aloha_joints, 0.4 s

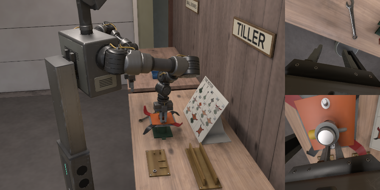R joints 79 17 -118 105 -62 -17 -70, 420 -140 945, 0 0 -100, 91 -42 0, 16. L joints 89 37 -117 114 -65 -11 -36, 440 260 1018, 0 0 -100, -35 -93 0, 64. Torso joints 938. Base. Camera -485 -1333 1808, 49 77 -42, 83 -55 -4
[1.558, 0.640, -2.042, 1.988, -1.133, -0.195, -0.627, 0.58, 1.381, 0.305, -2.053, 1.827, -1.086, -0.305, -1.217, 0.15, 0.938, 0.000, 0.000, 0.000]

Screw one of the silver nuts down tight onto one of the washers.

[1.560, 0.641, -2.041, 1.991, -1.134, -0.194, -0.625, 0.58, 1.315, 0.336, -1.940, 1.823, -1.183, -0.345, -0.306, 0.07, 0.937, 0.000, 0.000, 0.000]
